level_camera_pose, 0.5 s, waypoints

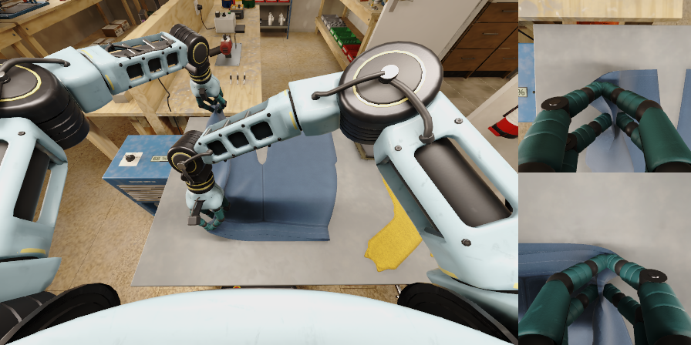R -127 464 164, 1 97 -26, -100 0 -1, 0, tips 19 -3 132, 19 7 133, -19 4 131, -19 -13 130. L -162 369 547, 0 94 34, 100 0 1, 0, tips 19 2 131, 19 -7 133, -19 2 128, -19 19 130. Base. Head 0 55. Camera 662, 0 82 57, 100 0 0
R468616291501597474400500499000t500500500i500500500m500500500r500500500 L459592387500594534600500501000t500500500i500500500m500500500r500500500 B500500500 E500500

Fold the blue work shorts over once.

R470614291501597474400501499000t500517491i500473485m500481489r500519492 L467588386500594534600500501000t500471479i500544463m500531473r500463478
